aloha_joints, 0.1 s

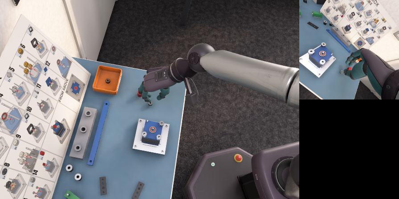R joints 42 19 -11 99 42 40 -67, 433 -342 122, -2 0 -100, 97 -22 -2, 17, tips 15 31 125, 23 63 125, 6 63 125, -10 41 66, -22 39 60. Torso joints 610. Base. Camera 584 14 925, -15 -40 -91, -97 24 6
[0.741, 0.337, -0.199, 1.730, 0.737, 0.700, -1.173, 0.18, 0.015, 0.031, 0.125, 0.023, 0.063, 0.125, 0.006, 0.063, 0.125, -0.010, 0.041, 0.066, -0.022, 0.039, 0.060, 0.610, 0.000, 0.000, 0.000]

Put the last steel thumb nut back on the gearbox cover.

[0.905, 0.499, -0.110, 1.616, 0.842, 0.861, -1.563, 0.17, 0.016, 0.031, 0.125, 0.023, 0.063, 0.125, 0.006, 0.063, 0.125, -0.010, 0.041, 0.065, -0.021, 0.039, 0.060, 0.610, 0.000, 0.000, 0.000]
